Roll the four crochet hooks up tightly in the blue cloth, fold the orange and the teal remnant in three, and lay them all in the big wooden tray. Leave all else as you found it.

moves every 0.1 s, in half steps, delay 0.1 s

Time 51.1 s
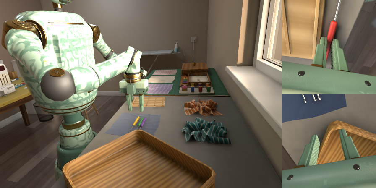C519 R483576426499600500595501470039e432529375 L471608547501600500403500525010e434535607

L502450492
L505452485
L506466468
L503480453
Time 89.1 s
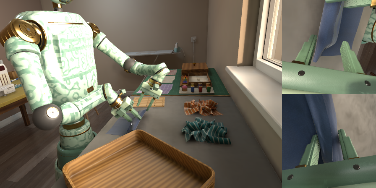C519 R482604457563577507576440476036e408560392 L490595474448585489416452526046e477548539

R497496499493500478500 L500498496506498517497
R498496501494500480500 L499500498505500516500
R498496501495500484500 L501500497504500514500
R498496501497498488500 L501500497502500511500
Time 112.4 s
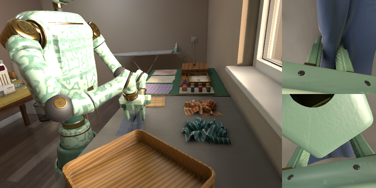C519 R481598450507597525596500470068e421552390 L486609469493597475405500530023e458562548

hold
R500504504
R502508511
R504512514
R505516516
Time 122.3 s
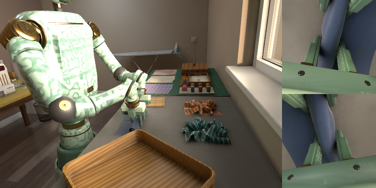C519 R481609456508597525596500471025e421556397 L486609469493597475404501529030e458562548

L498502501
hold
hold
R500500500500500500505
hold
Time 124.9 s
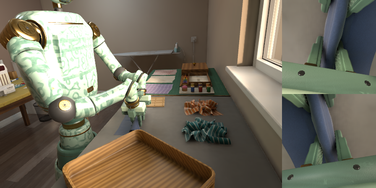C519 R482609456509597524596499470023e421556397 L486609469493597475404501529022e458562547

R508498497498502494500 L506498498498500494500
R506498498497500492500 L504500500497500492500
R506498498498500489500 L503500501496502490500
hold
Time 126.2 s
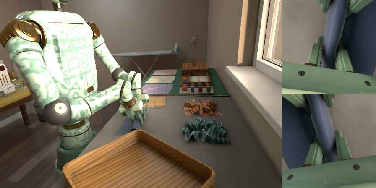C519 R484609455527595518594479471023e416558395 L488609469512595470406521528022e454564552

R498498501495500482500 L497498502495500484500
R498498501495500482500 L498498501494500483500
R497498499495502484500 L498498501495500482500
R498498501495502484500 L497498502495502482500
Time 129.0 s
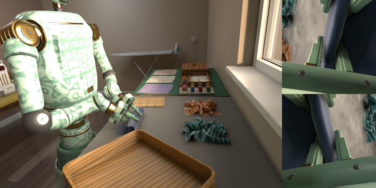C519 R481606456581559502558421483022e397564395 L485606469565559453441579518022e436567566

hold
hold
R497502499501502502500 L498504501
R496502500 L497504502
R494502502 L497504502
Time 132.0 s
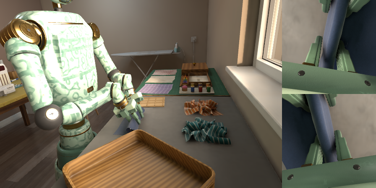C519 R481608456541590515589464472022e408562395 L485607469530588464413541527028e446566558

R503502498506500520500 L497486507500500496500
R502504499505500518500 L492478510497500492500
R502504499503500517500 L484474512496500490500
R502504499505500516500 L482474513496500490500
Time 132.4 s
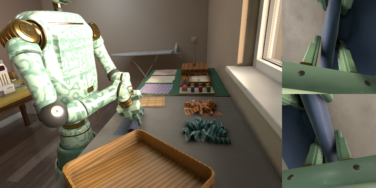C519 R482609456527594519593479471023e413560396 L484604471533587463414544527032e445566559

R502502499506502513500 L480474510498500489500
R502502499504502510500 L478474507497500488500
R500502500503500508500 L477476508496500486500
R500502500503500508500 L477480508496500486497
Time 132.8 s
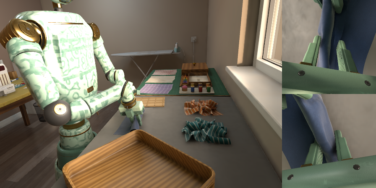C519 R482609456519596522595488470023e416559397 L480599473541582461419552525031e442566563

R500502500503500508500 L477488505497500488496
R500502500502500506500 L478496502495500489500
L477506501494500487497
R498502501499500503500 L475512502496500486500
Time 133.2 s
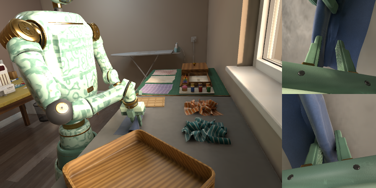C519 R482609456514596523595493470023e418558397 L475597474548577458424560524024e437566567

R498502501 L477520501497500488497
L480524498497500488500
R500502500501500502500 L486524497496500490497
L488524496497500492500
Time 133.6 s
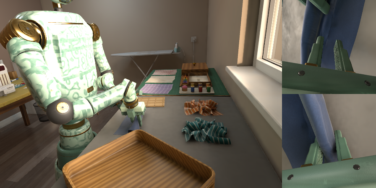C519 R482609456513596523595494470022e418558398 L470601474555571456430568522018e432566570

R498502501 L491524496500500496497
L494520494499500498500
L496516493499500498497
L498512497
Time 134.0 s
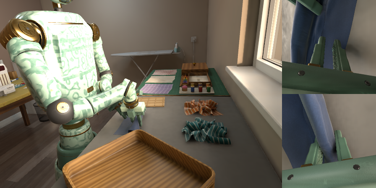C519 R482609456513596523595495470022e418558398 L469606473557569455432570521012e430566570

L497506499500500500497
hold
L500500500500500500497
hold
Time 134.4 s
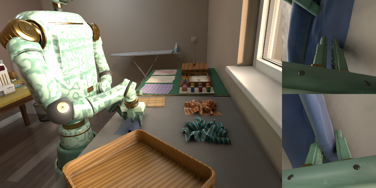C519 R482609456513596523595495470023e418558398 L469607473558569456432570521002e430567569

L500500500500500500505
hold
L500502500
hold
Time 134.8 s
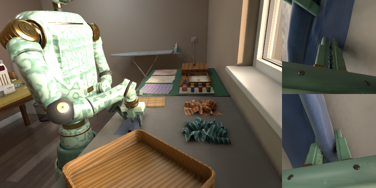C519 R482609456513596523595495470023e418558398 L469607473558569455432570521005e430567569

L500502500
L500504500
hold
L499504498
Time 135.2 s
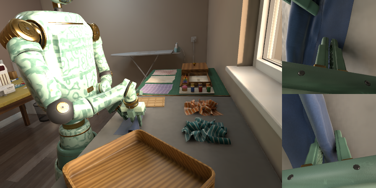C519 R482609456513596523595495470023e418558398 L469608473558568455432571521004e430567569

L499506498
R500500500 L500500500
hold
hold
hold
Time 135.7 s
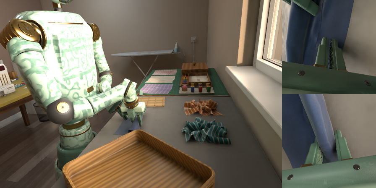C519 R482609456513596523595495470022e418558398 L469608472558569455432571521004e430567569

hold
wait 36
L498496497
L496494490499502498500
L494494483
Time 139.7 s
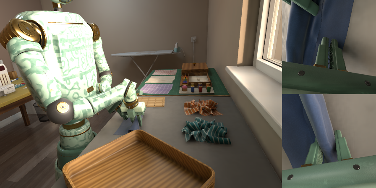C519 R482609456513596523595495470022e418558398 L469608472558569456432570521005e430567569

L492496477
L493498474
L495500473
L495500477
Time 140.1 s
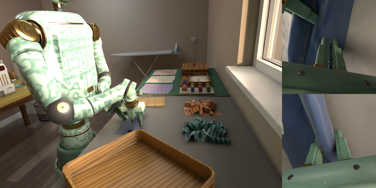C519 R482609456513596523595495470022e418558398 L467607468558568455433571521005e429568565

L495498482
L498500485
L498502489
L498502494
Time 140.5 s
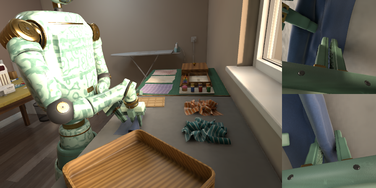C519 R482609456513596523595495470022e418558398 L466607463558568455433571521005e428570560

hold
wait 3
L501502502
L500502500499498503500
L500502500
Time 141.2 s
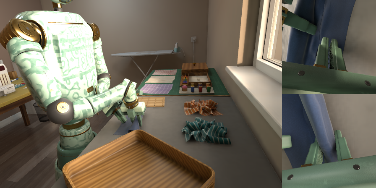C519 R482609456513596523595495470022e418558398 L466608463558568455433571521005e428570560

L498502501
hold
hold
L500502500
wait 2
R500500500500500500510
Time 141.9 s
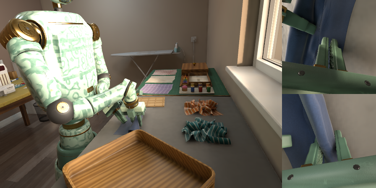C519 R482609456513596523595495470022e418558398 L466608463557568455432570520004e428570559

R502498499500500500504
R503498501
R503498501
hold
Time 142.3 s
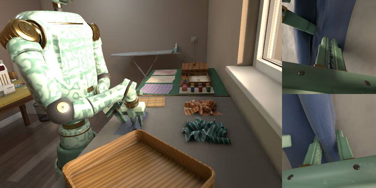C519 R482609456513596523595495470027e419558398 L466608463557568455432570520004e428570559

hold
hold
R503498498
R508498497500498500500
R508498497
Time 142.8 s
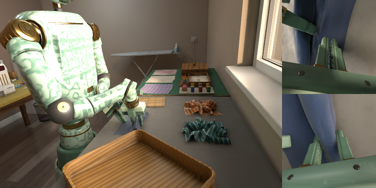C519 R483609455513596523595495470026e419558398 L466608463557568455432570520004e428570559

R508500497
R508498497
R508498497
R498500501 L500500500
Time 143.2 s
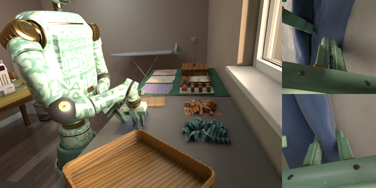C519 R485609455512596523596495471027e420557398 L466608463557568455432570520004e428570559

hold
hold
hold
hold
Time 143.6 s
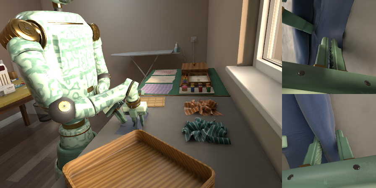C519 R484609455512596523596495471027e420557398 L466608463557568455432570520004e428570559

hold
hold
R500500500500500500505
R502498499
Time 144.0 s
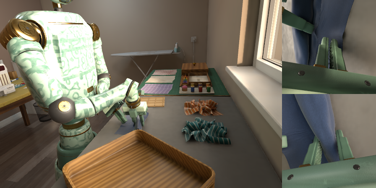C519 R484609455512596523596495471027e420557398 L466608463557568455432570520004e428570559

R506498498500500500506
R506500498
R506500498500500500506
R506498498 L500502500
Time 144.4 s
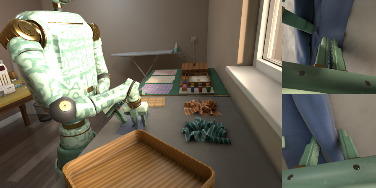C519 R485609455512596523596495471043e420557398 L466608463557568455432570520004e428570559

R506498498500502500505
R506500498 L499502498502500499500
R508500497
hold
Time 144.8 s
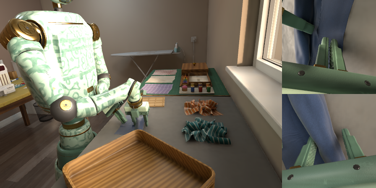C519 R487609454512596523595495470048e421557398 L466608463558568455432571521004e428570559

hold
hold
hold
R503500501
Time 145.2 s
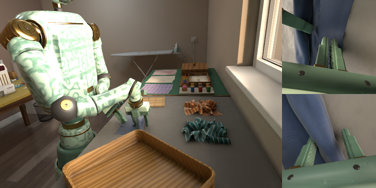C519 R487609454512596523595495470048e422557399 L466608463558568455432571521004e428570559

R504500500
R508498497
R508498497
R508500497
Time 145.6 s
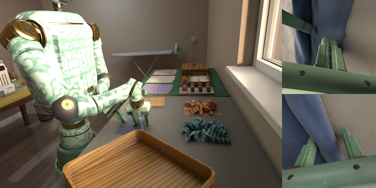C519 R489609454512596523595495470048e422556399 L466608463558568456432571521004e428570559

R508500497
R508498497
R508498497
R508500497
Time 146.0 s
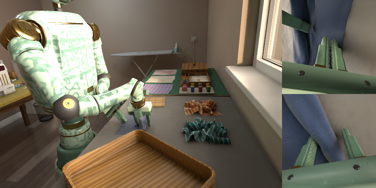C519 R490609453512596523595495470048e423556399 L466608463558568456432571521004e428570559

R508500497
R508500497
R508498497
R498500501 L500500500
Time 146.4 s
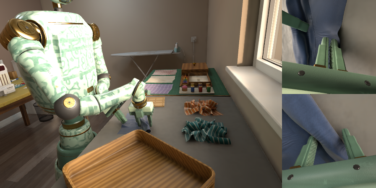C519 R492609453512596523595495470048e424555400 L466608463558568455432571521004e428570559

hold
hold
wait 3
R498498501500500500506
R494498502
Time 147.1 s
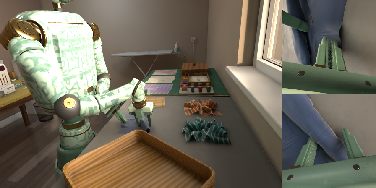C519 R491609453512596523595495470048e424555400 L466608463558568455432571521004e428570559

R490498504500498500513
R489500505
R488500507501500502500 L500502500
R493500511
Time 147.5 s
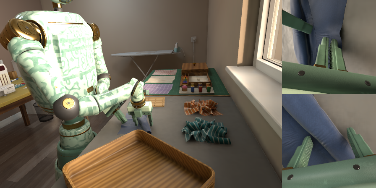C519 R490609454512596523596495471066e423556399 L466608463558568455432571521004e428570559

R497500514499500503500
R500500514500500504500
R501500513
R500500512
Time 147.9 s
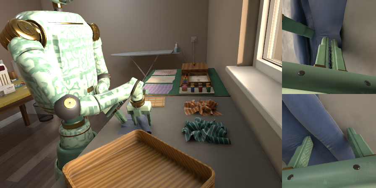C519 R489609456510597524596497471066e424556401 L466608463558568455432571521004e428570559

R501500509
hold
hold
hold
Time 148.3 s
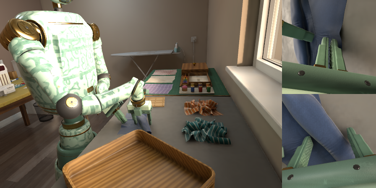C519 R489609458510597524596498471066e425556402 L466608463558568455432571521004e428570559

R500500500500500500497
R503500501501500502496
hold
R504500500500500500497
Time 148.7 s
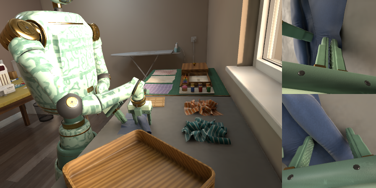C519 R490609458509597524596499471062e425556402 L466608463558568455432571521004e428570559

R503500498500500500500
R503500498501500502497
R503500498
R504500500500500500497
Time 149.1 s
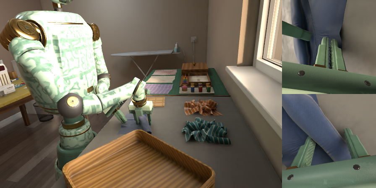C519 R490609458508597525596499471056e426556403 L466608463558568455432571521004e428570559

R504500500
R504500500500500500497
R503500498501500502500
R503500498501500502497
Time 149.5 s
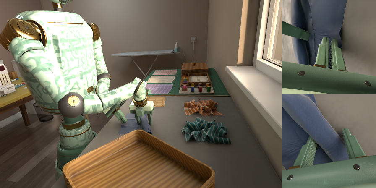C519 R491609458508597525596499471050e427555403 L466608463558568455432571521004e428570559

hold
R503498501500500500497
hold
R500500500
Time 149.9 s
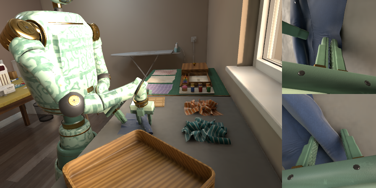C519 R492609458507596525596500471044e427555403 L466608463558568455432571521004e428570559

hold
R500500500500500500497
R500500500500500500496
R502500499
R503500498500500500497
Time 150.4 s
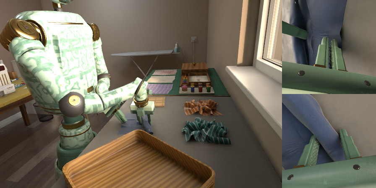C519 R492610458507596525596500471040e427555403 L466608463558568455432571521004e428570559

hold
R503500498498500501497
hold
R503500498500500500497
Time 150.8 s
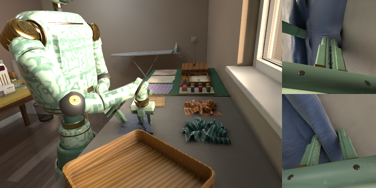C519 R492610457507597525596500471034e428555404 L466608463558568455432571521004e428570559

hold
R502500499499502498497
hold
R500500500500500500497 L500500500
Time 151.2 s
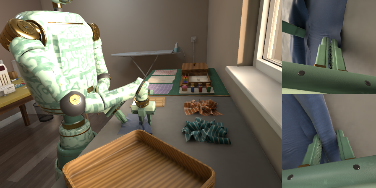C519 R493610457507597525596500471029e428554404 L466608463558568455432571521004e428570559

hold
hold
hold
hold
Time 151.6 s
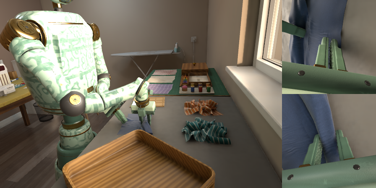C519 R493610457507597525596501471027e428554404 L467608463558568455432571521004e428570559

hold
R500502500500498500500 L502496503500496504500
R500502500499494498500 L506490506502494511505
R500500500499490498500 L511484510505490518500
R500500500500486500497 L513480513505486523503
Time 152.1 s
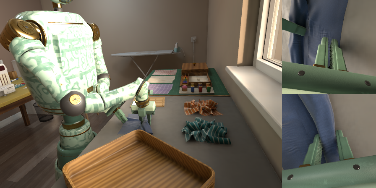C519 R493610457507597525596500473027e428554404 L467607463556571457429568520009e427570559

R500502500501488497496 L516478518507488526500
R500502500500490496509 L518478522505490527504
R500500500497494492500 L521476529505494527500
R500500500498498489500 L523476537506498529505
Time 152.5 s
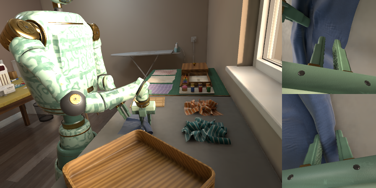C519 R493610457506597525598498481026e428554403 L471603467545582465416553516016e426571555

R498498501498500489500 L526476541505500530500
R498498501498500489500 L526476538505500530504
R498498501497500488500 L525480529506500529500
R498498501499500487500 L526484519506500529504e532500465
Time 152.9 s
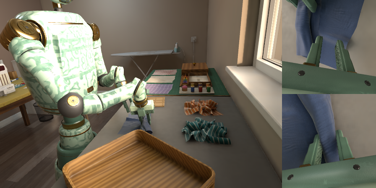C519 R493609457513596524598491482026e426555402 L476597475526591469407533517025e428571552

R498496501498500482500 L529488508506500529500
R497496499496500479500 L531492497505500530504
R498496501497500476500 L533492493505500530500
R498496501497500476500 L535492492505500527503
